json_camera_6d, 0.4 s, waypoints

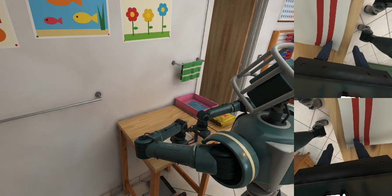R 354 304 1107, 3 91 41, -54 -33 78, 57. L 192 344 1019, 1 91 41, 53 34 -77, 57. Base. Camera 762, 1 -90 -43
{"right": {"position": [0.354, 0.304, 1.107], "rotation": [-0.842, 0.241, -0.482, -0.538, -0.328, 0.776], "gripper": 0.057}, "left": {"position": [0.192, 0.344, 1.019], "rotation": [0.847, -0.224, 0.483, 0.532, 0.344, -0.774], "gripper": 0.057}, "base": [0.000, 0.000, 0.000]}

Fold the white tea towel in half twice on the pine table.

{"right": {"position": [0.362, 0.323, 1.101], "rotation": [-0.847, 0.240, -0.474, -0.494, -0.683, 0.538], "gripper": 0.057}, "left": {"position": [0.199, 0.364, 1.012], "rotation": [0.849, -0.223, 0.479, 0.486, 0.685, -0.542], "gripper": 0.057}, "base": [0.000, 0.000, 0.000]}
